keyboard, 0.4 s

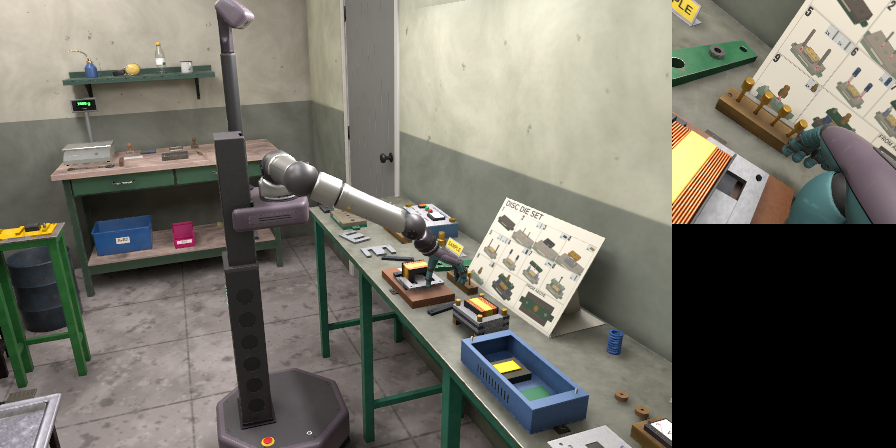R 306 717 1481, 0 100 4, 96 -1 29, 88, tips 15 -4 124, 21 98 126, 4 98 125, -13 99 122, -28 99 105. Base. Camera 1625, -1 33 94, 100 4 0

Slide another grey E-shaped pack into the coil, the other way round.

> a7 f3 w19 x1
